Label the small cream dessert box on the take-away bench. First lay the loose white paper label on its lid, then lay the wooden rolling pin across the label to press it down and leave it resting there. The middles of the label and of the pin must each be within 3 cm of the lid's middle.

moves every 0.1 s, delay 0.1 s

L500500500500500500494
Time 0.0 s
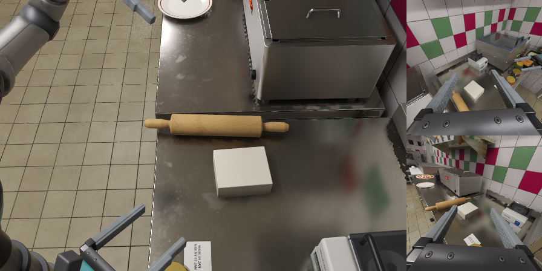C553 R477645311564522574576499435080e399685256 L480603395570540441437496423080e400635432

L501506496501502501500
L502515489503504501500
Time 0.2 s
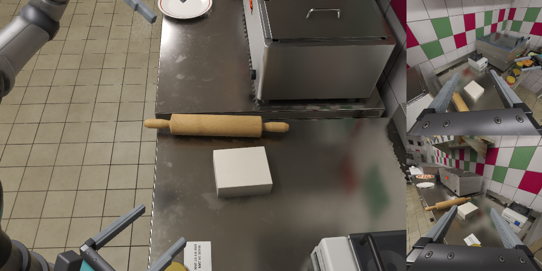C553 R477645311564522574576499435080e399685256 L480604395570540441437496423074e400635432

L503525480505507502500
L504534472507510503500
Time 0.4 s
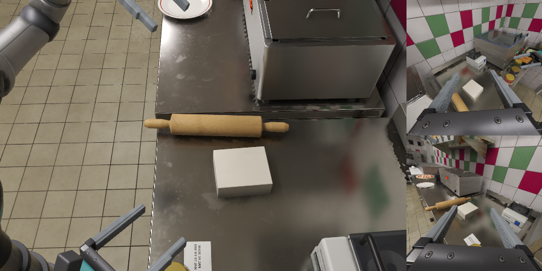C553 R477645311564522574576499435080e399685256 L481608392567542439434498425074e400635432

L505540468508511503500
L505542468508511504500
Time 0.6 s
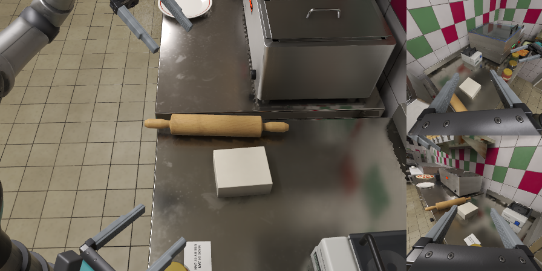C553 R477645311564522574576499435080e399685256 L481616385561547436428500431074e399636431

L505542468508512504500
L505542467509512503500
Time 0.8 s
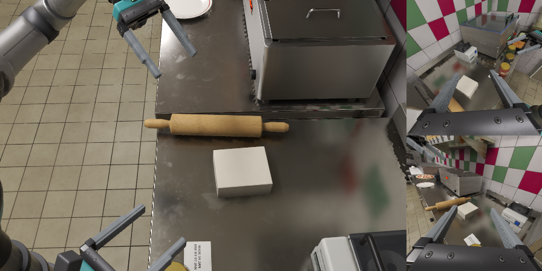C553 R477645311564522574576499435080e399685256 L482625378554553434422502438074e400636431

L504542468509512503500
L504542468508512504500
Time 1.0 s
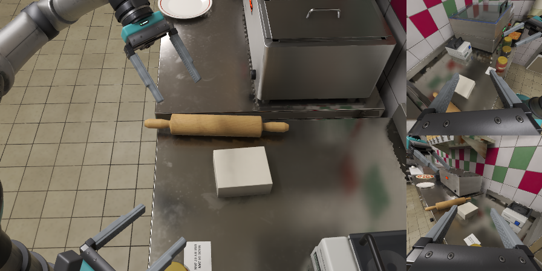C553 R477645311564522574576499435080e399685256 L483635370546559434416505446074e401634432

L505541468508512504500
L505541468508512503500
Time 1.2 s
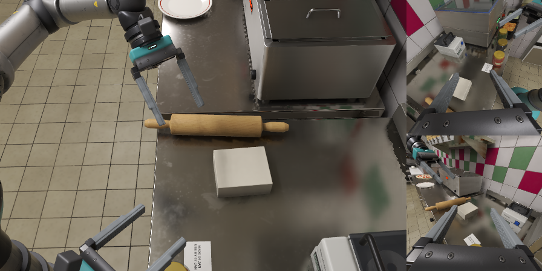C553 R477645311564522574576499435080e399685256 L484644363538564433411505454074e404630432

L504541468508512503500
L504541469509512504500e539446487
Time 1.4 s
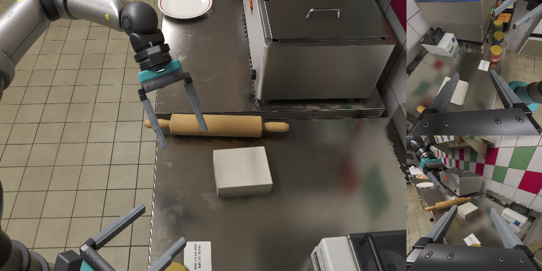C553 R477645311564522574576499435080e399685256 L484654356530569434407505463074e408621432

L505541469509512504500
L506542468508512504500
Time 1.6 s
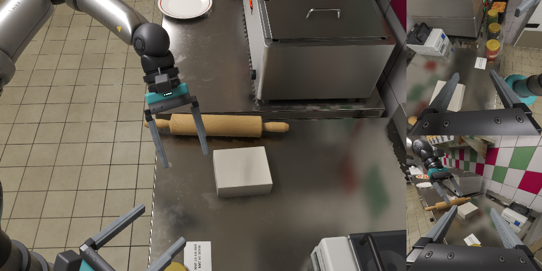C553 R477645311564522574576499435080e399685256 L485663349522575437404505472074e417608429

L506541469508511503500
L505540468508511503500
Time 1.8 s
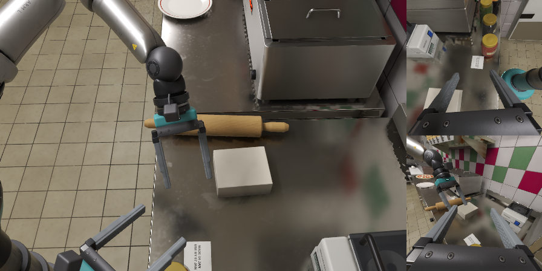C553 R477645311564522574576499435080e399685256 L486673343514579441402504481074e428601423

L505537470507511503500e545495459
L505532474506510502500
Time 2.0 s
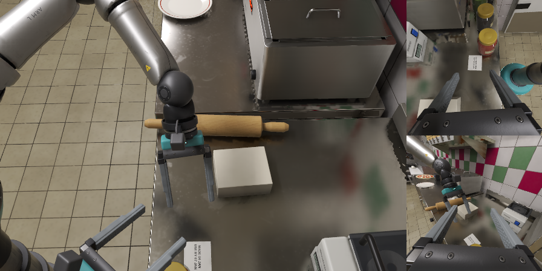C553 R477645311564522574576499435080e399685256 L487681336507583445401502490074e439598414

L504524481505507502500
L502516487503504501500
